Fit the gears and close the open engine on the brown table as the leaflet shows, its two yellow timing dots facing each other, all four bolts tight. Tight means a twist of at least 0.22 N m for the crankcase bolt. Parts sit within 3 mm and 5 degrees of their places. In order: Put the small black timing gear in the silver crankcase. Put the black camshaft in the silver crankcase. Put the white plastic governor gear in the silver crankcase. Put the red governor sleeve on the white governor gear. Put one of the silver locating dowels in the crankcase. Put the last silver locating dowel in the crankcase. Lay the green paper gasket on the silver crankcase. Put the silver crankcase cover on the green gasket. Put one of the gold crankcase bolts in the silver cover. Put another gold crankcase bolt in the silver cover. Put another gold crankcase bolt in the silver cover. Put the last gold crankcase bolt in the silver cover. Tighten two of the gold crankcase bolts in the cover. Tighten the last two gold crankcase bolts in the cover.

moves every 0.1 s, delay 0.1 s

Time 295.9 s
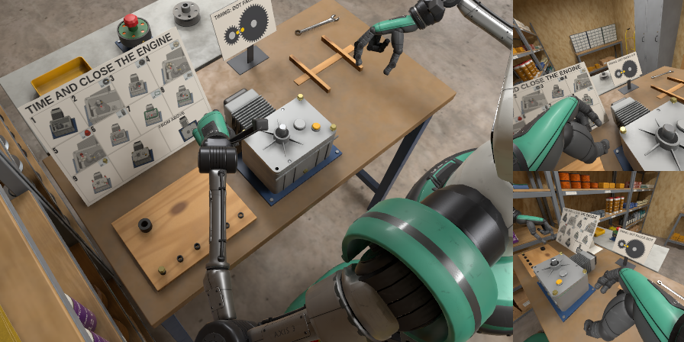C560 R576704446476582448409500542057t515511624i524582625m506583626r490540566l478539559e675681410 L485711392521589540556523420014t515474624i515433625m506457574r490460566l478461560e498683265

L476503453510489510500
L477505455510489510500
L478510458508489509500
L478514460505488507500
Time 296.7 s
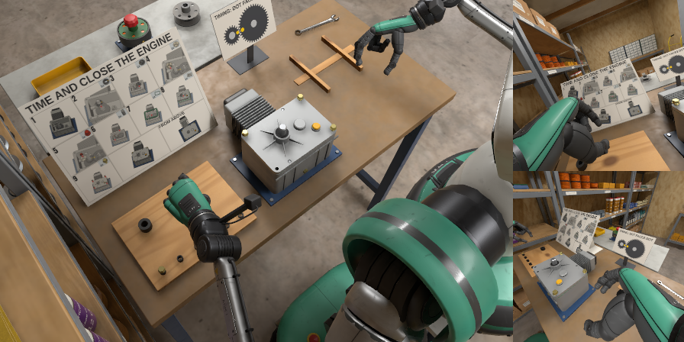C560 R576704446476582448409500542057t515511624i524582625m506583626r490540566l478539559e675681410 L468717359491584553569544443014t515474624i515433625m506457574r490460566l478461560e517681240

L472521458488487489500
L472521457488487488500
L473522458489488488500
L475523460490489488500
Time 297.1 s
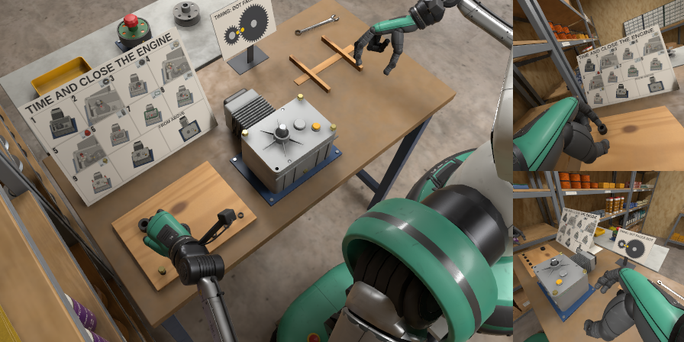C560 R576704446476582448409500542057t515511624i524582625m506583626r490540566l478539559e675681410 L457727339497593538585522453014t515474624i515433625m506457574r490460566l478461560e516671234

L478522465491490489500e489483499
L481520471492491490500
L486516479494493493500
L491512486496495495500
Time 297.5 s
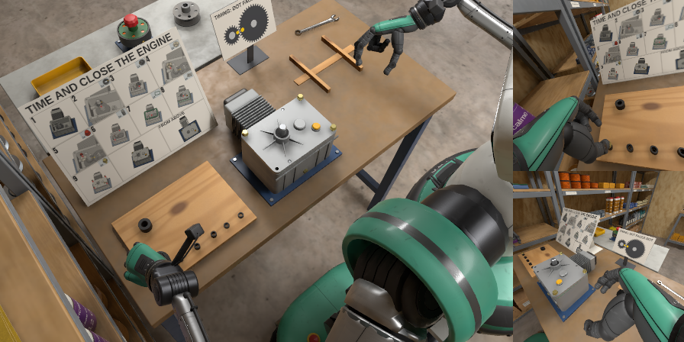C560 R576704446476582448409500542057t515511624i524582625m506583626r490540566l478539559e675681410 L449736326507596528593503463014t515474624i515433625m506457574r490460566l478461560e512666234

L496506493
hold
hold
L500500500
hold
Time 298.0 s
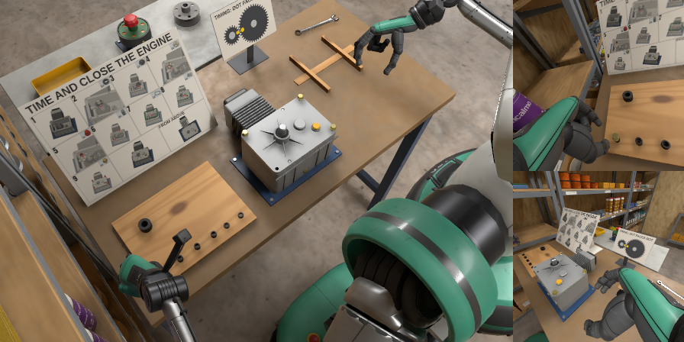C560 R576704446476582448409500542057t515511624i524582625m506583626r490540566l478539559e675681410 L447738323509596526594500466014t515474624i515433625m506457574r490460566l478461560e512666235

L500502501
L501504502
L502510504
L503517507
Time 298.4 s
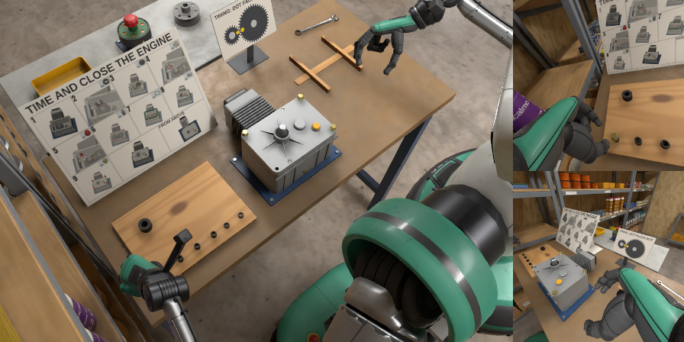C560 R576704446476582448409500542057t515511624i524582625m506583626r490540566l478539559e675681410 L448740324509596526594500466014t515474624i515433625m506457574r490460566l478461560e511667236

L503521508
L503520507e497510508
L502517505e498509507
L501513503
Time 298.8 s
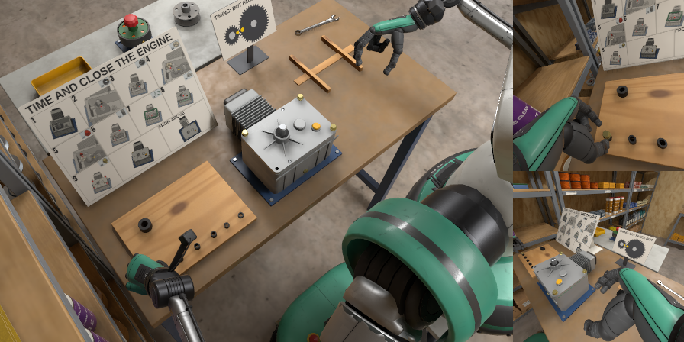C560 R576704446476582448409500542057t515511624i524582625m506583626r490540566l478539559e675681410 L449748327509596525594500466014t515474624i515433625m506457574r490460566l478461560e510670239

L501509501
L501505500
L500502500
hold
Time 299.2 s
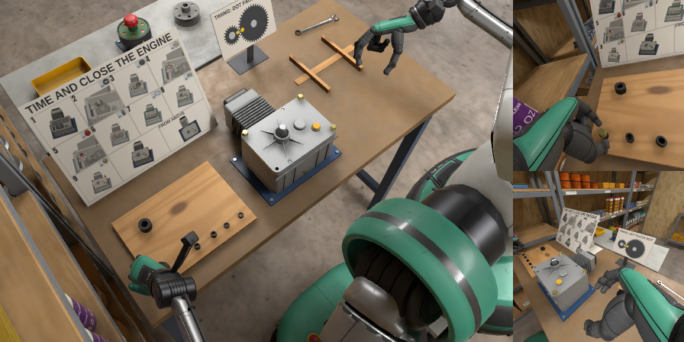C560 R576704446476582448409500542057t515511624i524582625m506583626r490540566l478539559e675681410 L449751327509596526594500466014t515474624i515433625m506457574r490460566l478461560e510672239

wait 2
L500500499t500497500i500502500
Lt500495500i500504500
L499500500i500504500
Lt500496500i500505500
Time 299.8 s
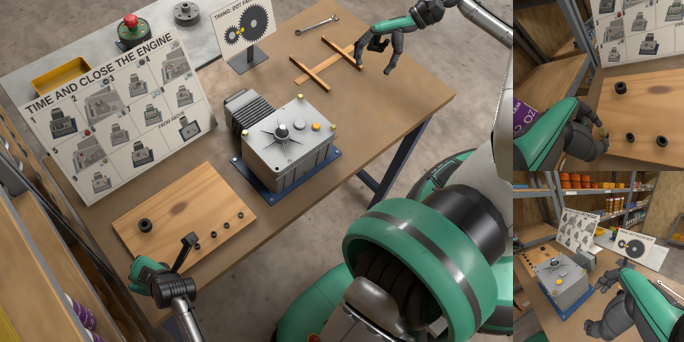C560 R576704446476582448409500542057t515511624i524582625m506583626r490540566l478539559e675681410 L449751327509596526594500466009t515470624i516436625m506457574r490460566l478461560e510672240

Lt500496500i500505500
Lt500496500i500505500
Lt500496500i501505500
Lt500499499i500502499
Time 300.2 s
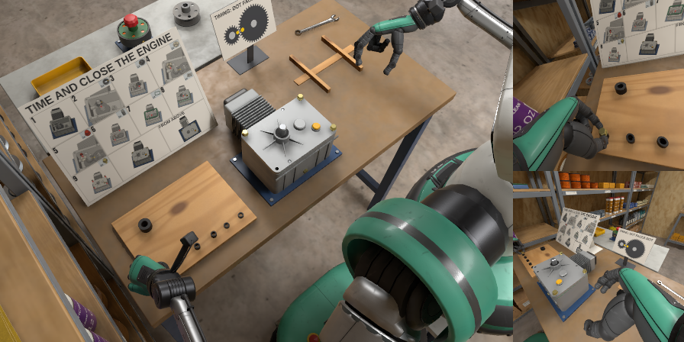C560 R576704446476582448409500542057t515511624i524582625m506583626r490540566l478539559e675681410 L448751327509596526594500466004t515467625i516440626m506457574r490460566l478461560e510672240

Lt500495498i501506498m500500499r500500499l501499499
Lt501493498i501507498m501500497r500500497l501500497
Li501506498l501500497
Lt501493498m500500497r500500497
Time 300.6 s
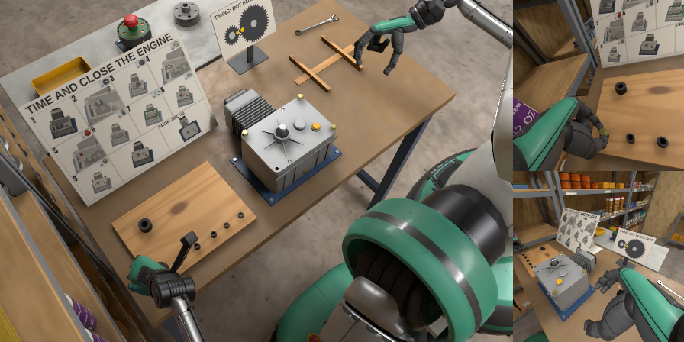C560 R576704446476582448409500542057t515511624i524582625m506583626r490540566l478539559e675681410 L448751327509596526594500466002t515466624i516442625m506457572r490460564l479461558e510672240

Lt501492498i501507498m500500497r500500497l500500497
Lt501490497i501508497m500500497r500500497
hold
Li501509497m500500497r500500497l501499498
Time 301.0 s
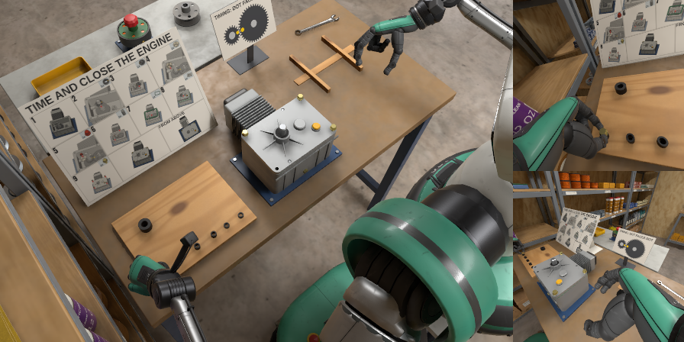C560 R576704446476582448409500542057t515511624i524582625m506583626r490540566l478539559e675681410 L449751327509596526594500466001t516466624i516442625m507457568r490460560l479461555e510672240

L500499500
L500498500
L500495500m500500497r500499498l500499498
L500492500
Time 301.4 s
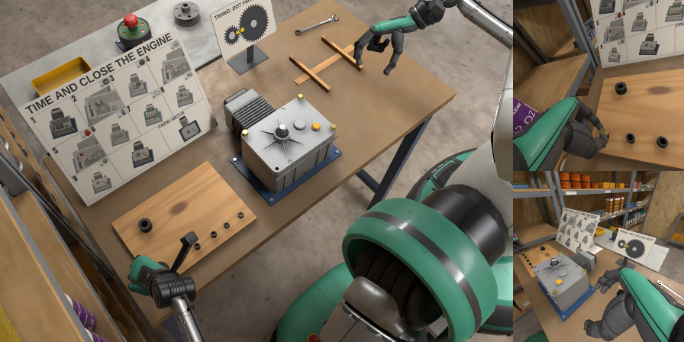C560 R576704446476582448409500542057t515511624i524582625m506583626r490540566l478539559e675681410 L449750327509596525594500466001t516466624i516442625m507456565r491460558l479460552e510672239

L502487501
L505482504500501500500m500499499r499499499l499499499
L510478509500504500500
L518477515500506500500
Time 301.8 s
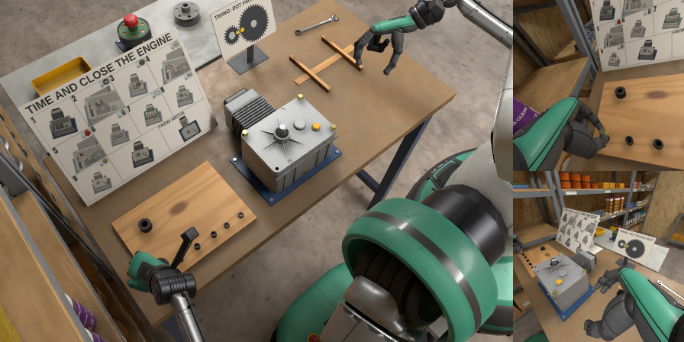C560 R576704446476582448409500542057t515511624i524582625m506583626r490540566l478539559e675681410 L450745328509596525594500465002t516465624i516442625m507456563r490459556l478459551e510670238

L526475522500509500500r500498499
L533474527501511500500e493489501
L537473531501513500500e489486503
L539473532500513500500
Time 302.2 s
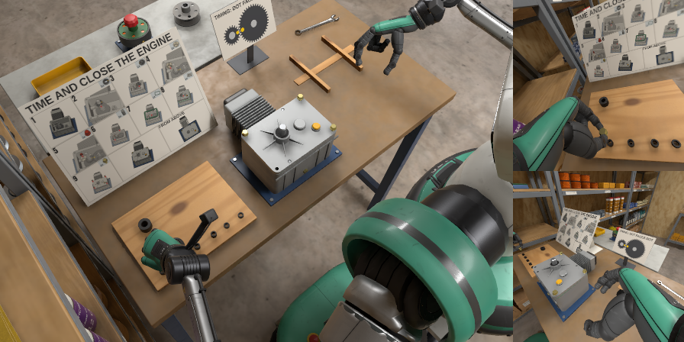C560 R576704446476582448409500542057t515511624i524582625m506583626r490540566l478539559e675681410 L461735337512596525588501453002t516465624i516442625m507455563r490457556l478458551e508666237

L538472532500514500500
L538472532500514500500
L538474532501513500500e476476517
L536476530501512499500e479483518
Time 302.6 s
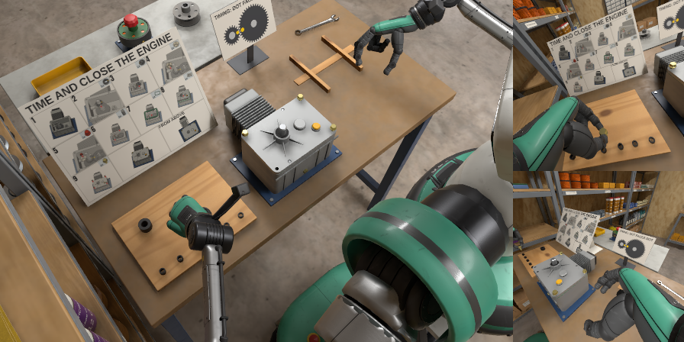C560 R576704446476582448409500542057t515511624i524582625m506583626r490540566l478539559e675681410 L476724350516596522578501437002t516465624i516442625m507455563r490457555l478458551e502661241

L534479528500512499500e490510516
L536483531500512500500
L540488534501513500500
L542492535502513500500
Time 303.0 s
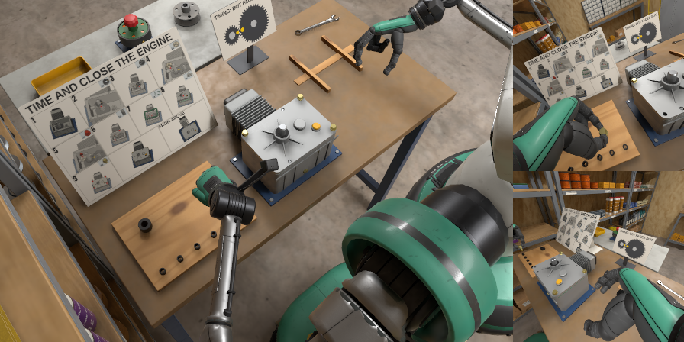C560 R576704446476582448409500542057t515511624i524582625m506583626r490540566l478539559e675681410 L491716363519596519566501425002t516465624i516442625m507455563r490457555l478458551e497663248

L540497534501513500500
L539501533501512500500
L536504530501511500500
L530508525501509500500
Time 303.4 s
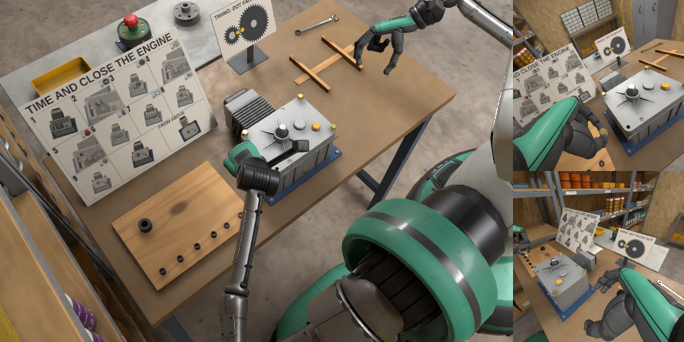C560 R576704446476582448409500542057t515511624i524582625m506583626r490540566l478539559e675681410 L507716377522596516552502415002t516465624i516442625m507455563r490457555l478458551e498681262

L523511518501508500500
L515510511500505500500
L508507506500503500500
hold
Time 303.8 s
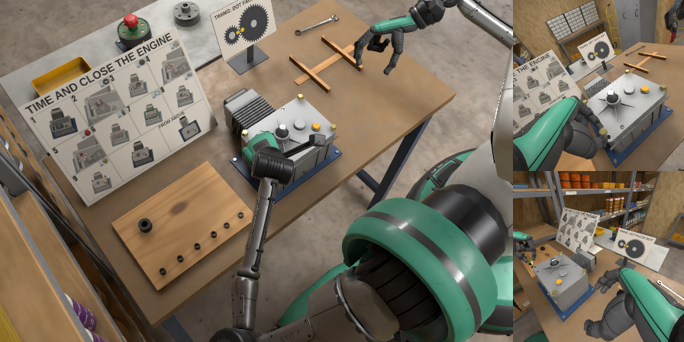C560 R576704446476582448409500542057t515511624i524582625m506583626r490540566l478539559e675681410 L515720384524596514543502410002t516465624i516442625m507455563r490457555l478458551e501689272

L501501501
L500500500501500500500
hold
hold
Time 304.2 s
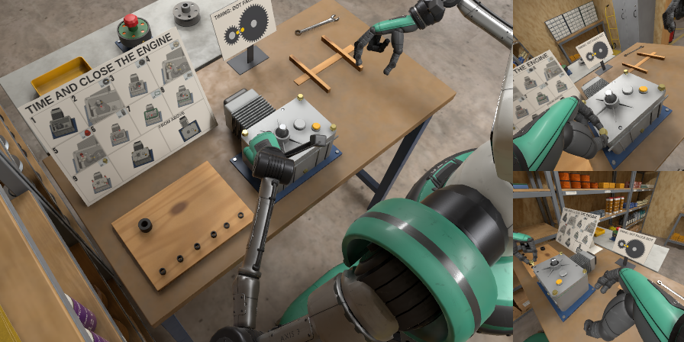C560 R576704446476582448409500542057t515511624i524582625m506583626r490540566l478539559e675681410 L516720384524596514543503410002t516465624i516442625m507455563r490457555l478458551e501690272

hold
L499500500
L499502500500500499500
L498504500501500499500
L498505499501500499500
L498504499501500499500
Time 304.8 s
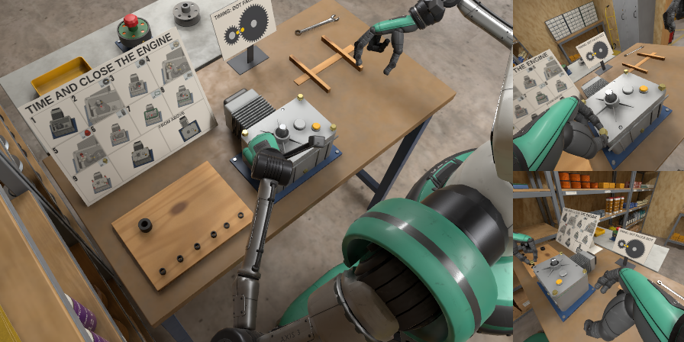C560 R576704446476582448409500542057t515511624i524582625m506583626r490540566l478539559e675681410 L515721384525596515543503410002t516465624i516442625m507455563r490457555l478458551e501690271

L499503500
L500503501
hold
L501501500
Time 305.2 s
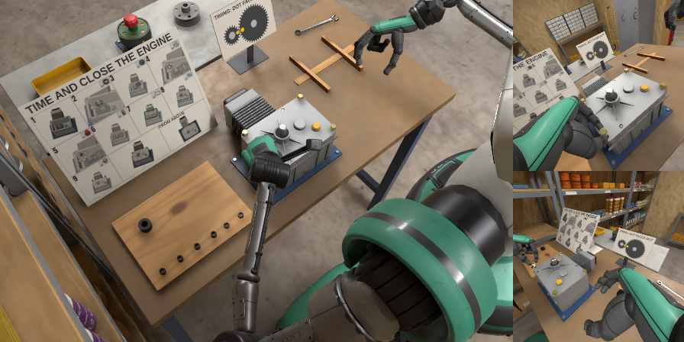C560 R576704446476582448409500542057t515511624i524582625m506583626r490540566l478539559e675681410 L515723384526595516543503410002t516465624i516442625m507455563r490457555l478458551e502690270

L500501499
L500501499
L500501500
hold
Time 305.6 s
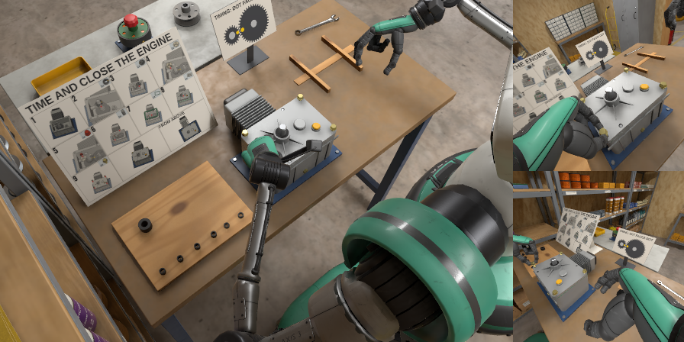C560 R576704446476582448409500542057t515511624i524582625m506583626r490540566l478539559e675681410 L515723384525595516543503410002t516465624i516442625m507455563r490457555l478458551e502690270

hold
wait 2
L500500499
L500501499
L500501500
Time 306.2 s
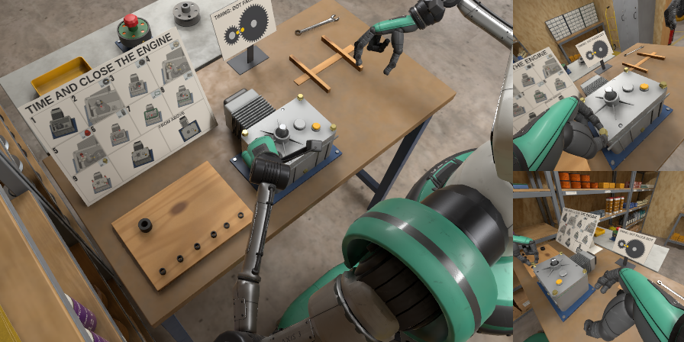C560 R576704446476582448409500542057t515511624i524582625m506583626r490540566l478539559e675681410 L515724384525595516543503410002t516465624i516442625m507455563r490457555l478458551e502690270

L500501500
L500502500
L500503500
L500503500
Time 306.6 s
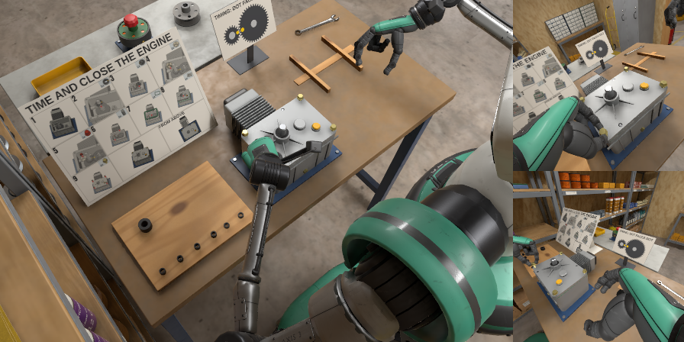C560 R576704446476582448409500542057t515511624i524582625m506583626r490540566l478539559e675681410 L515725384525595516543503410002t516465624i516442625m507455563r490457555l478458551e502690270

L500503500
L500504500
L500504500
L500503500
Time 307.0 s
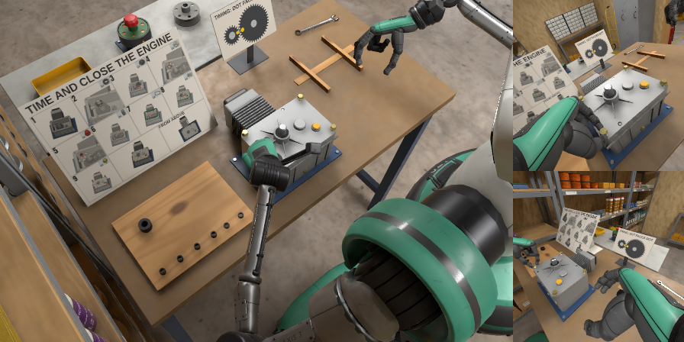C560 R576704446476582448409500542057t515511624i524582625m506583626r490540566l478539559e675681410 L515726384526595516543503410002t516465624i516442625m507455563r490457555l478458551e502690270

L500502500
L500500500
hold
hold
hold
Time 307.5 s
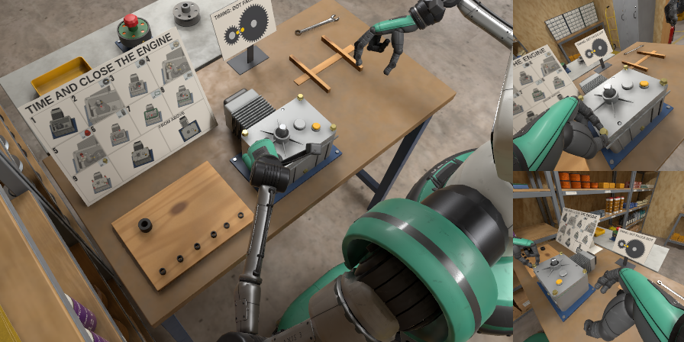C560 R576704446476582448409500542057t515511624i524582625m506583626r490540566l478539559e675681410 L515726384526595516543503410002t516466624i516442625m507455563r490457555l478458551e503691270

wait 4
L499501500
hold
L499502500
L500500500
Lt499491497l501500500
hold
hold
hold
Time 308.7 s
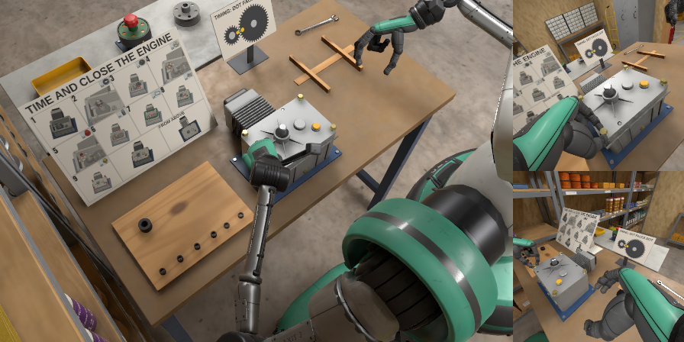C560 R576704446476582448409500542057t515511624i524582625m506583626r490540566l478539559e675681410 L515726384525595516543503410003t516467624i516441626m507455563r490457556l478458551e503690270

hold
Lt500495499i501505499
Lt500499500i500501500
Lt500501500i500499500
Lt500501500i500498500
Lt500502500i500498500
Lt500503500i500497500
Lt500506500i499495500m500501503r500501502l500501501
Lt500504500i499495500m500501507r500502506l501502505
Lm500500505r500501505l500501504
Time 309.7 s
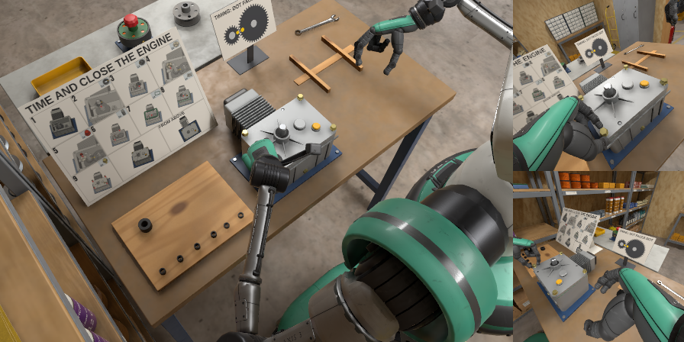C560 R576704446476582448409500542057t515511624i524582625m506583626r490540566l478539559e675681410 L515727384525595516543503410010t515472624i515436625m507456565r490458557l478459551e503691270

Lm500500503r500501503l500500504
L500499500m499500502r500502504l500501504
L500498500l501501504
L500495500m500500502r500501503
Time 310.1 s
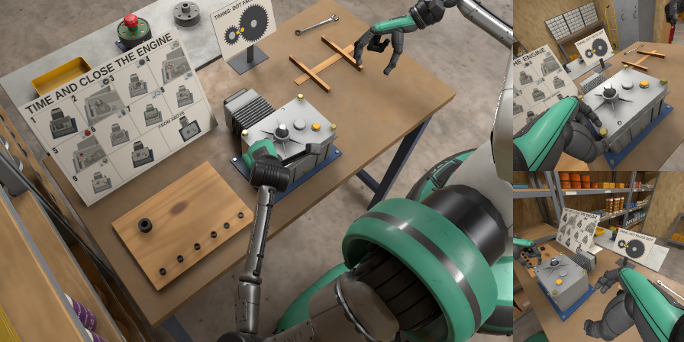C560 R576704446476582448409500542057t515511624i524582625m506583626r490540566l478539559e675681410 L515726384526595516543503410012t515473624i515434626m506457570r490460563l478461557e503690270

L500491500m500500502
L500488500m500500502r500499501l500500501
L500485500m500500502r500499501
L500485500m500500502
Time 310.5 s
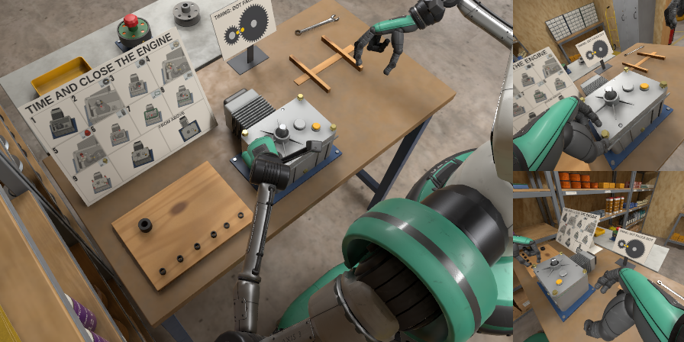C560 R576704446476582448409500542057t515511624i524582625m506583626r490540566l478539559e675681410 L515723384525595516543503410012t515473624i515434626m506457572r490460565l479461559e502690270

L500487500m500500502
L500492500
hold
L500499500
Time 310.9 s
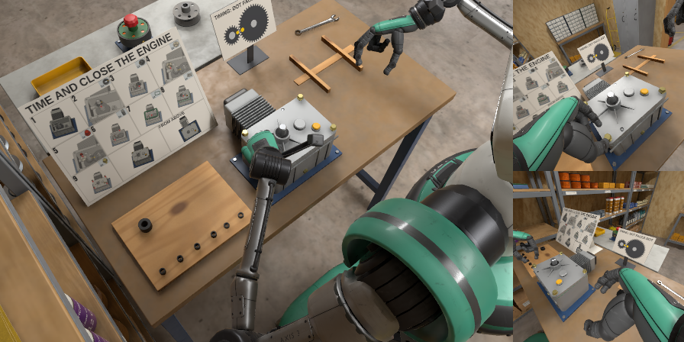C560 R576704446476582448409500542057t515511624i524582625m506583626r490540566l478539559e675681410 L515718384525595516543503410012t515473624i515434626m506457574r490460566l478461560e501689271

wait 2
Lt500501500i500499500
Lt499508502i499490502
Lt499522502i499476501
Lt500532500i500471499
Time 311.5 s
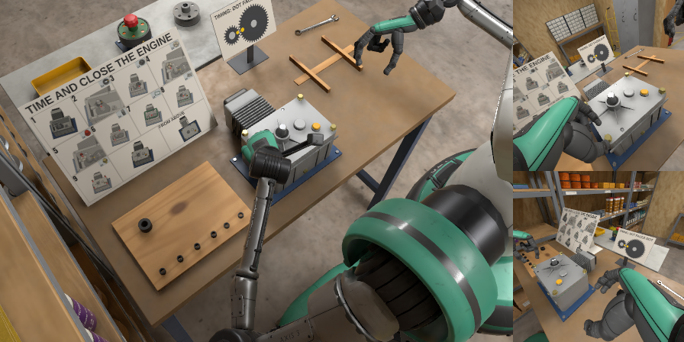C560 R576704446476582448409500542057t515511624i524582625m506583626r490540566l478539559e675681410 L515718384526595516543503410028t514482626i514422627m506457574r490460566l478461560e501689271

Lt501530497i501473496
hold
hold
hold
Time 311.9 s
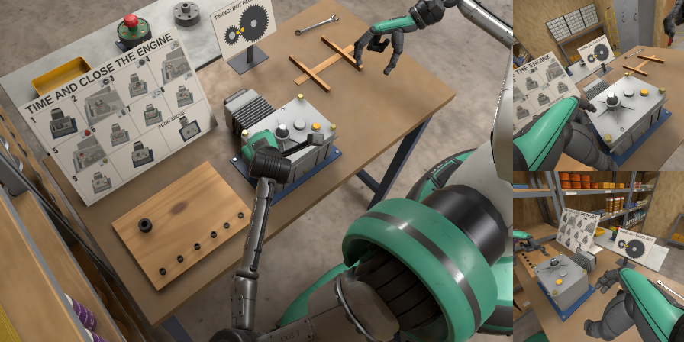C560 R576704446476582448409500542057t515511624i524582625m506583626r490540566l478539559e675681410 L515718384526595516543503410070t515511623i515395624m506457574r490460566l478461560e501689271

Li500499500
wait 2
Ri500501500m500499500
Rt500496501i498506501m500491497
Rt500487501i496515501m499473482
Rt500481500i494519499m499466464
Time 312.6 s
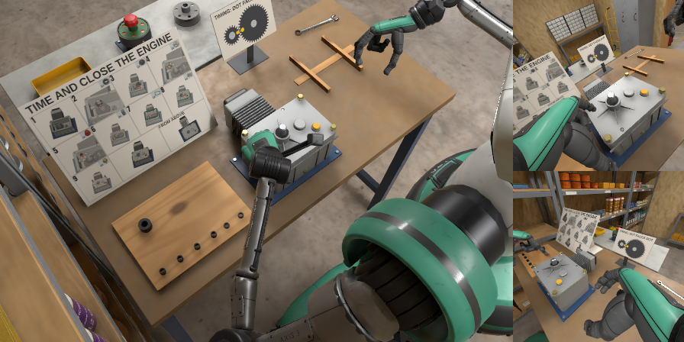C560 R576704446476582448409500542057t515510624i523584626m506580625r490540566l478539559e675681410 L515718384526595516543503410071t515512623i515394624m506457574r490460566l478461560e501689271

Rt500483498i494515497m500476459
Rt500490498m501489473
Rm501497490
Ri499503499m501499493
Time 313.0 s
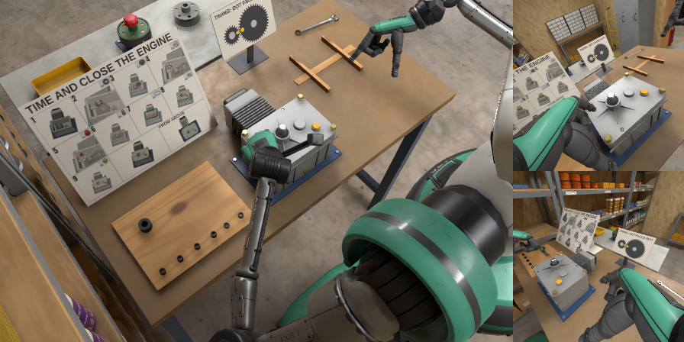C560 R576704446476582448409500542070t515489623i516602625m506544580r490540566l478539559e675681410 L515718384526595516543503410071t515512623i515394624m506457574r490460566l478461560e501689271

hold
hold
hold
R496500499 L500500500500498500500t500496501i500510502
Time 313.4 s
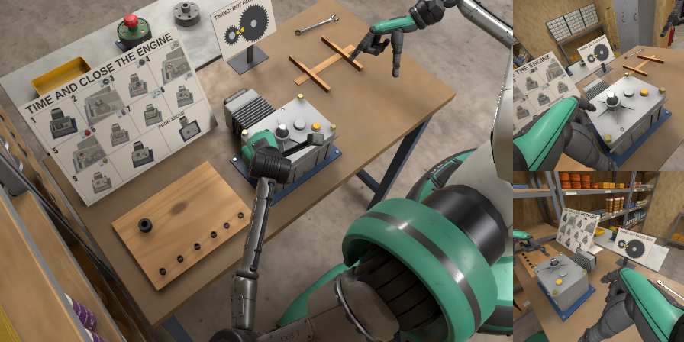C560 R576704446476582448409500542071t515488623i515605624m506544574r490540566l478539559e675681410 L515718384526595516543503410071t515512623i515394624m506457574r490460566l478461560e501689271

R489501498t500502501i500497501 L500501500500496499500t500491501i500516501
R478504497500499500500t500507501i500492501 L500502499501491497500t500488501i500516496
R469507495500498500500t500512501i500489501 L500502499502487496500t500488499i500512490
R462511493500497500500t500513501i500488499 L500503499502484496500t500489494i501511484
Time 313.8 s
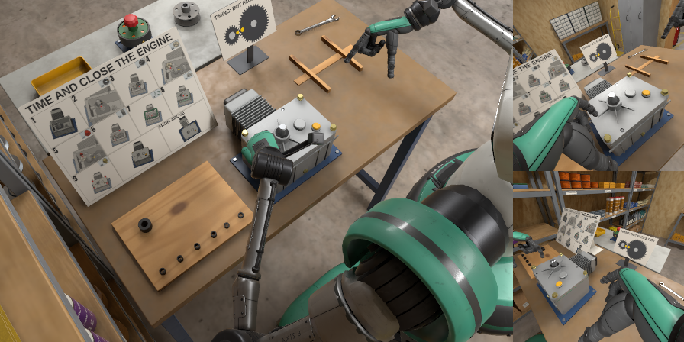C560 R572705445476582448409500542067t515490624i515601625m506544574r490540566l478539559e671682412 L515719384526595518548503413054t515503624i515411624m506457574r490460566l478461560e502690271

R459514493i500487490 L500503500502483496500t500489487i501510488
R457516493501498500500i500486483 L501504499503483496500t500489484i501510493
R456518493501498500500t500501497i501489485 L501504499503483496500t501490488i501510498
R456519492501497500500t500505493i501490493 L501504499503482496500t501488494i501506499
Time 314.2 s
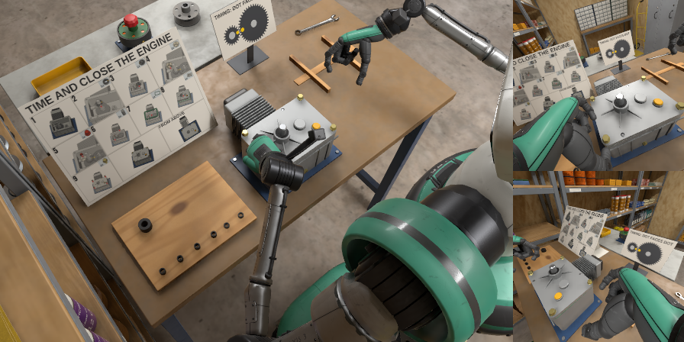C560 R554711442479582447407500538043t515504625i515579612m506544574r490540566l478539559e654689415 L515720384526592529569502428028t516485610i516427608m506457574r490460566l478461560e509696269

R458520493t501510485i502490498 L500503500504482496500t501490498i501505500
R462521494501498501500t501510484i501495500 L501504499504482497500t500496500i500501500
R467521495t501510489i501495500 L501504499504481497500t499501499i500503499m500500499r500500499l500500499
R477517496501499500500t501510495i500496500 L502504499504481497500t500502500i500502500m500499500r500500501l501500500
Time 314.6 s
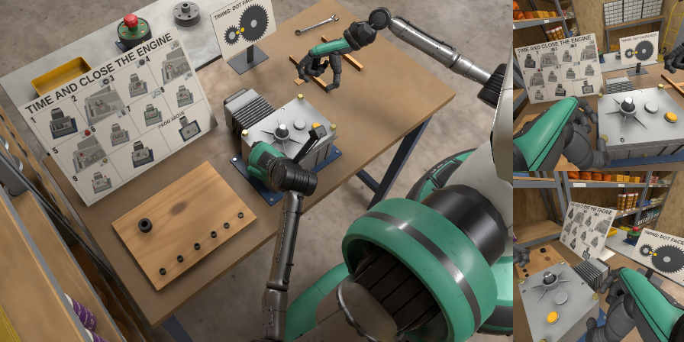C560 R537719439480582446406500534026t516515609i517570608m506544574r490540566l478539559e640692414 L515722384523589540585502448016t517476607i517433607m506457574r490460566l478461560e517702269

R487511498t501510499 L502503499505482497500t501497500r500500501
R495505499500500500500t500502499i500498499 L502503499505483498500m500500501e520511503
Rt500504498i501492497m500500498r500500498l501500498 L502504499504483498500t501496500
R500500500t500501500i500499500m500500501r501500500l501500500 L502504500504483499500t500499499i500502499r500500499
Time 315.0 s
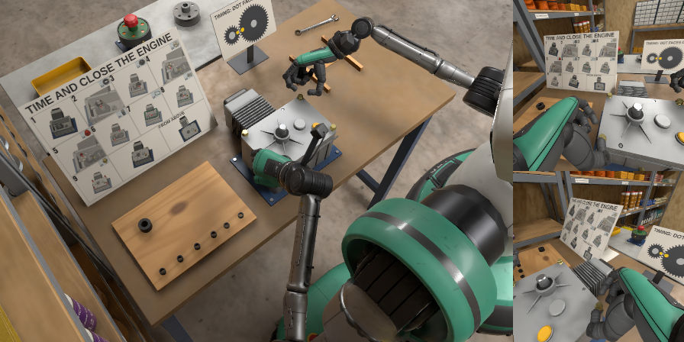C560 R532723438481582446406500534016t517524606i517565607m506544574r490540566l478539559e636692414 L515723384515585550596501471013t517474606i517434608m506456574r490460566l479461560e526706270

Rt501503500i500502501m500500501 L502504500504485499500t500499500i500500501r500500499
Rt500502500i500501500m500500501 L502502500503489499500t500499500i500502500
Rt500502500i499502500r499500500 L501502500502493499500t500497499i500504499m500500497r500500498l500500498
Ri500501500 L500501500501496500500t500499500i500499500m500499500r500500501l499500500
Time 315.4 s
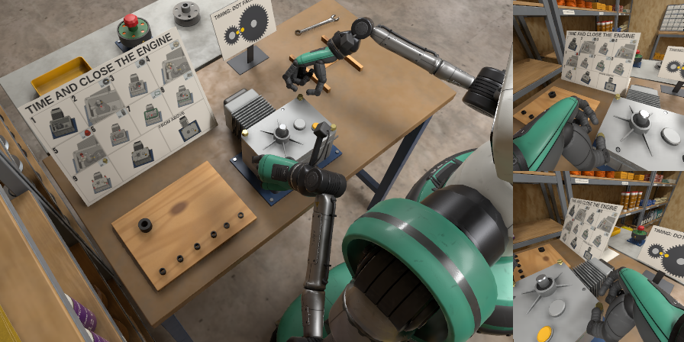C560 R532723438481582446406500534011t517528606i518564607m507544574r491540566l479539559e636692414 L516724384506582556599500489011t517472606i518436608m506457574r490460566l479461560e532709272

Lm500500501r500500501
Lt500501501l500500501
hold
hold
R500502500 L501502500
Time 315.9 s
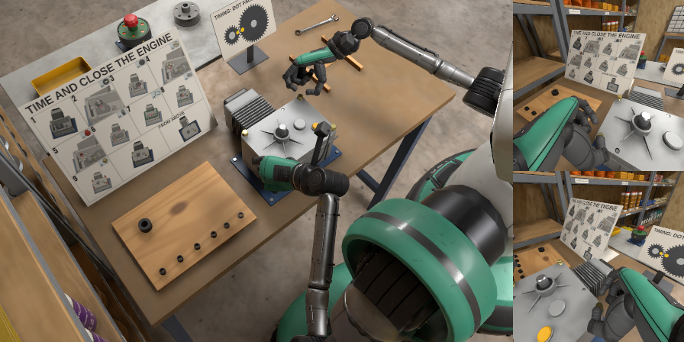C560 R532723438481582446406500534011t517528606i518565607m507544574r490540566l479539559e636692414 L516725385505582557600500492011t517471606i517434608m506457574r490460566l478461560e533710273

R501505501 L501504499
R501508501 L502508499
R501510501 L502510499
R500511500 L502511499
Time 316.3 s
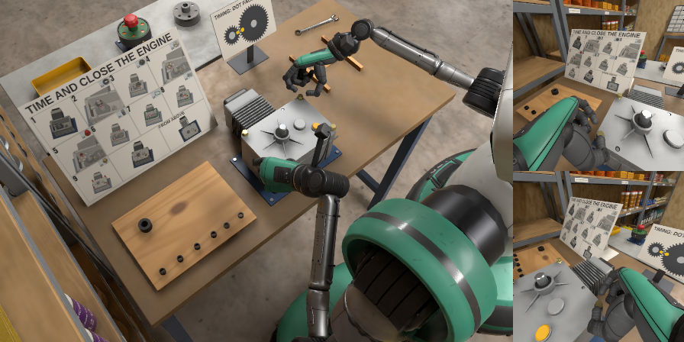C560 R532725438481582446406500534011t517528606i518565607m507544574r490540566l479539559e636693413 L516726384505582557600500492011t517472607i517434608m506457574r490460566l479461560e533710272

R500510499 L501509499
R500507499 L500506500e498498498
R500504500 L500504500e497498499
hold
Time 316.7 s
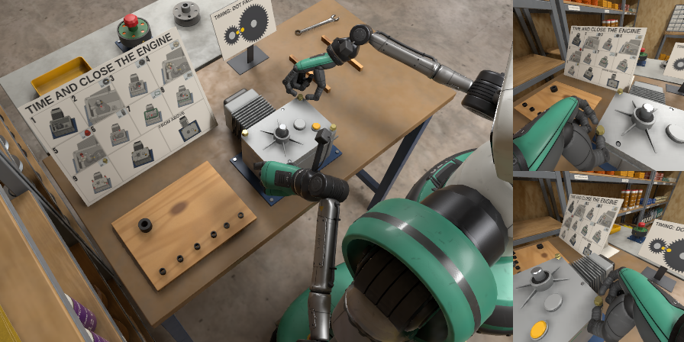C560 R532729438481582446406500534011t517528606i518565607m507544574r490540566l479539559e636694412 L517730384505582557600500492011t517472607i517434608m506457574r490460566l479461560e533709271

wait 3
L500500500
L500501500
L500502500
L500503500
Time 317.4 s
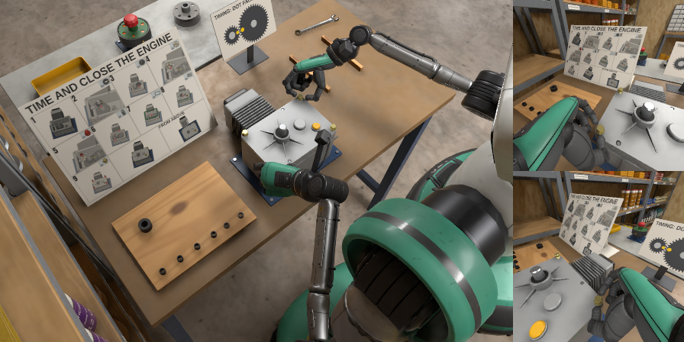C560 R532729438481582446406500534011t517528606i518565607m507544574r490540566l479539559e636694412 L517731384505582557600500492011t517472607i517434608m506457574r490460566l479461560e534709271

L500503500
L500502500
L500502500
L500503500
